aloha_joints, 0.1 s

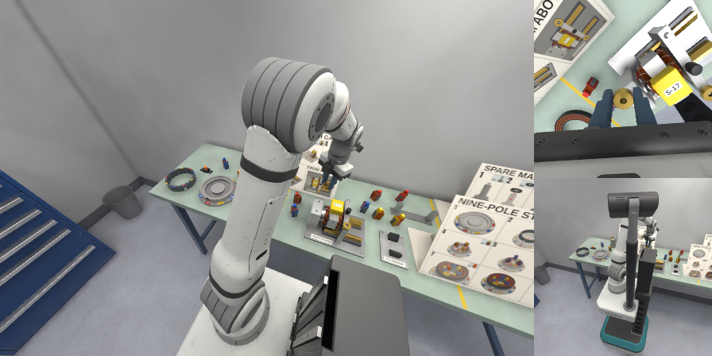R joints 110 18 107 1 55 -162, -99 -456 192, 2 -1 -100, -78 62 -2, 26. Torso joints 506. Base. Head -69 44. Camera -48 74 691, 25 -67 -70, -94 -35 0
[1.915, 0.308, 1.870, 0.023, 0.964, -2.824, 0.24, 0.506, 0.000, 0.000, 0.000, -1.209, 0.776]

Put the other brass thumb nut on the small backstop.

[2.017, 0.367, 1.763, 0.015, 1.007, -2.878, 0.00, 0.506, 0.000, 0.000, 0.000, -1.209, 0.776]
